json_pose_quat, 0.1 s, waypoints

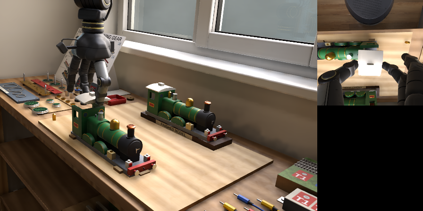R 520 107 143, 1 1 -100, -15 99 1, 63, tips 0 -44 176, 30 95 176, 0 42 178, -30 102 173. Camera 260 -745 397, 47 83 -30, 88 -47 7
{"arm": {"position": [0.520, 0.107, 0.143], "rotation": [0.004, -0.076, 0.997, 0.007], "gripper": 0.063, "thumb": [0.000, -0.044, 0.176], "index": [0.030, 0.095, 0.176], "middle": [0.000, 0.042, 0.178], "ring": [-0.030, 0.102, 0.173]}}

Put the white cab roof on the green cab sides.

{"arm": {"position": [0.505, 0.106, 0.136], "rotation": [-0.001, -0.105, 0.994, 0.007], "gripper": 0.048, "thumb": [0.000, -0.035, 0.175], "middle": [0.000, 0.029, 0.176], "ring": [-0.030, 0.099, 0.175]}}
